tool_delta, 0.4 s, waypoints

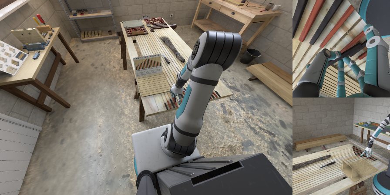R 261 740 523, 1 100 8, -100 2 -5, 10, tips 0 -14 146, 89 -29 145, 8 10 146, -8 10 146, -95 -31 143. Base. Head -15 56. Camera 1538, 0 83 56, 100 0 0

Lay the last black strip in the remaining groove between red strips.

R535465511500499478490t500509495i500500500m499493497r501493497l495498496 B500500500 E501500
